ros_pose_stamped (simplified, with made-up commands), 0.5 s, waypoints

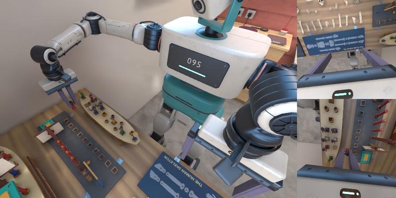R 433 -434 125, -1 0 -100, 100 -5 -1, 18. L 371 190 266, 0 0 -100, 0 -100 0, 128. Base. Camera 560 134 644, -55 -42 -72, -63 78 3
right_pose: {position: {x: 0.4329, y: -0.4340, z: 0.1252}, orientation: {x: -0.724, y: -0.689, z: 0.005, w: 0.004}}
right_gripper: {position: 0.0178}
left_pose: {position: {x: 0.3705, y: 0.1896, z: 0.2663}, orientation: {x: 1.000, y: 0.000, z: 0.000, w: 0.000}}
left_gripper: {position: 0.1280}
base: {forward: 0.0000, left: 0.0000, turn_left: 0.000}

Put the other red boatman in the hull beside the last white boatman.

right_pose: {position: {x: 0.3896, y: -0.4407, z: 0.1255}, orientation: {x: -0.373, y: -0.928, z: 0.011, w: 0.004}}
right_gripper: {position: 0.0000}
left_pose: {position: {x: 0.3706, y: 0.1890, z: 0.2668}, orientation: {x: 1.000, y: 0.001, z: 0.000, w: 0.000}}
base: {forward: 0.0003, left: -0.0001, turn_left: -0.001}
